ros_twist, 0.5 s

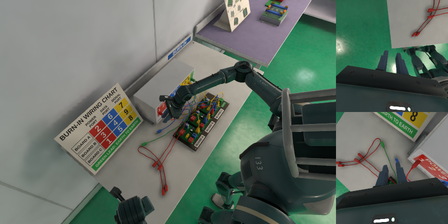R 570 -73 166, 32 37 -87, 75 -66 0, 22. L 381 380 293, 8 -3 -100, -38 -92 0, 22. Base. Camera 251 398 1055, 30 -48 -82, -84 -54 1

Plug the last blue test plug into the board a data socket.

right_twist: {linear: {x: 0.024, y: 0.037, z: -0.160}, angular: {x: 0.01, y: -0.01, z: 0.08}}
right_gripper: {position: 0.022}
left_twist: {linear: {x: 0.000, y: 0.000, z: 0.000}, angular: {x: 0.00, y: 0.00, z: 0.00}}
left_gripper: {position: 0.022}
cmd_vel: {linear: {x: 0.000, y: 0.000}, angular: {z: 0.000}}
